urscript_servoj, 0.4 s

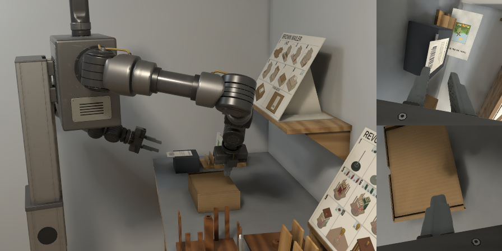R joints 80 31 -111 99 -34 -3 -108, 516 -91 145, 9 52 -85, 99 -17 0, 0. L joints -38 49 -5 113 9 -4 -50, 393 430 117, 91 -19 -37, 37 -8 93, 29. Torso joints 849. Base. Camera -111 -1597 711, 30 93 -23, 95 -31 -3
servoj([1.4024, 0.5468, -1.9365, 1.7292, -0.5985, -0.0548, -1.8874]) # right
rq_move(255) # right
servoj([-0.6661, 0.8602, -0.0864, 1.9677, 0.1649, -0.0702, -0.8671]) # left
rq_move(188) # left
set_torso([0.849])
set_base([0.000, 0.000, 0.0000])

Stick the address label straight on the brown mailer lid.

servoj([1.4019, 0.5468, -1.9366, 1.7279, -0.5979, -0.0535, -1.8884]) # right
servoj([-0.4964, 0.7985, -0.1715, 1.8335, 0.1133, -0.0546, -0.8965]) # left
